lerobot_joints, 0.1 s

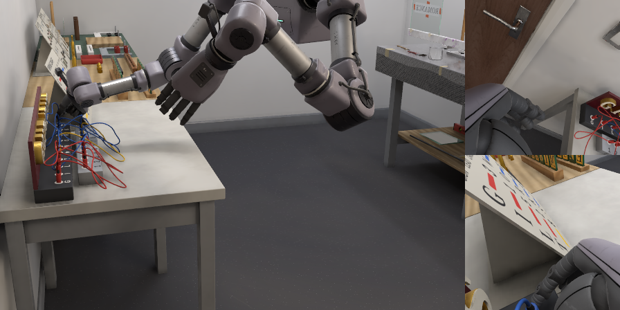R joints 15 32 59 -15 -76 161, 444 -702 78, 51 -47 -72, -82 -53 -23, 0, tips 13 37 124, 21 59 126, 5 44 67, -12 41 60, -27 39 54. L joints 29 38 112 84 -100 69, 498 250 369, -33 -83 -46, -84 3 55, 96, tips 15 12 123, 26 -105 124, 5 -106 125, -16 -106 122, -40 -102 103. Torso joints 586. Base. Camera 1106 1292 648, -54 -77 -34, -82 58 0
{"right_j1.pos": 15.4, "right_j2.pos": 31.6, "right_j3.pos": 59.1, "right_j4.pos": -14.7, "right_j5.pos": -75.6, "right_j6.pos": 161.1, "right_grip.pos": 0, "right_thumb_x.pos": 13.0, "right_thumb_y.pos": 37.5, "right_thumb_z.pos": 123.9, "right_index_x.pos": 21.5, "right_index_y.pos": 59.3, "right_index_z.pos": 126.4, "right_middle_x.pos": 5.0, "right_middle_y.pos": 43.8, "right_middle_z.pos": 67.1, "right_ring_x.pos": -11.6, "right_ring_y.pos": 41.4, "right_ring_z.pos": 59.6, "right_little_x.pos": -27.4, "right_little_y.pos": 38.8, "right_little_z.pos": 54.2, "left_j1.pos": 29.3, "left_j2.pos": 37.7, "left_j3.pos": 111.5, "left_j4.pos": 84.0, "left_j5.pos": -100.3, "left_j6.pos": 68.8, "left_grip.pos": 100, "left_thumb_x.pos": 15.1, "left_thumb_y.pos": 12.0, "left_thumb_z.pos": 123.1, "left_index_x.pos": 25.9, "left_index_y.pos": -105.4, "left_index_z.pos": 124.4, "left_middle_x.pos": 5.0, "left_middle_y.pos": -106.2, "left_middle_z.pos": 125.3, "left_ring_x.pos": -16.1, "left_ring_y.pos": -106.3, "left_ring_z.pos": 121.7, "left_little_x.pos": -39.7, "left_little_y.pos": -102.1, "left_little_z.pos": 103.2, "t1.pos": 585.9, "forward.pos": 0.0, "left.pos": 0.0, "turn_left.pos": 0.0}

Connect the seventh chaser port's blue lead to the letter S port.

{"right_j1.pos": 14.4, "right_j2.pos": 32.1, "right_j3.pos": 59.1, "right_j4.pos": -13.3, "right_j5.pos": -73.2, "right_j6.pos": 162.1, "right_grip.pos": 0, "right_thumb_x.pos": 14.7, "right_thumb_y.pos": 42.8, "right_thumb_z.pos": 122.3, "right_index_x.pos": 21.4, "right_index_y.pos": 54.1, "right_index_z.pos": 124.9, "right_middle_x.pos": 5.0, "right_middle_y.pos": 43.4, "right_middle_z.pos": 67.6, "right_ring_x.pos": -11.7, "right_ring_y.pos": 41.3, "right_ring_z.pos": 59.3, "right_little_x.pos": -27.6, "right_little_y.pos": 38.8, "right_little_z.pos": 53.9, "left_j1.pos": 29.2, "left_j2.pos": 37.7, "left_j3.pos": 111.6, "left_j4.pos": 84.0, "left_j5.pos": -100.3, "left_j6.pos": 68.8, "left_grip.pos": 100, "left_thumb_x.pos": 15.0, "left_thumb_y.pos": 12.0, "left_thumb_z.pos": 123.1, "left_index_x.pos": 25.9, "left_index_y.pos": -105.4, "left_index_z.pos": 124.4, "left_middle_x.pos": 5.0, "left_middle_y.pos": -106.2, "left_middle_z.pos": 125.3, "left_ring_x.pos": -16.1, "left_ring_y.pos": -106.3, "left_ring_z.pos": 121.7, "left_little_x.pos": -39.7, "left_little_y.pos": -102.0, "left_little_z.pos": 103.2, "t1.pos": 585.9, "forward.pos": -0.1, "left.pos": -0.1, "turn_left.pos": 0.0}
